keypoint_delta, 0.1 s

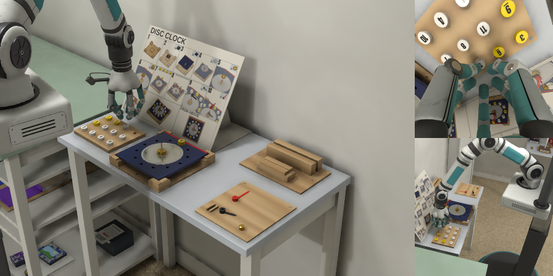R -265 859 1676, 0 100 0, 71 0 70, 26, tips 0 -21 147, 20 -6 146, 12 17 146, -13 17 146, -20 -7 146. Base. Camera 923, -1 49 87, 100 1 0

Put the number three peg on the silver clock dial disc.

R454506538508500498493500499t500501500i500500500m500500500r500500500l500501500 B500500500
